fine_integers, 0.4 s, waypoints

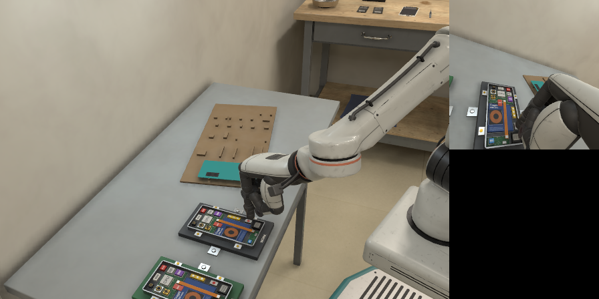R 368 403 52, 15 11 -98, 97 -21 13, 0, tips 30 62 114, 25 67 177, 9 62 105, -14 57 94, -32 55 85. Base. Camera -74 927 706, 58 -58 -57, -74 -67 -5
36779,40342,5160,24119,19704,2922,0,3001,6250,11392,2493,6681,17651,901,6165,10537,-1406,5697,9385,-3154,5531,8453,0,0,0

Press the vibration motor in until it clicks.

36883,40398,4490,24202,19515,3086,0,3070,6244,11423,2412,6885,17668,904,6164,10526,-1420,5683,9405,-3158,5486,8473,18,20,-1
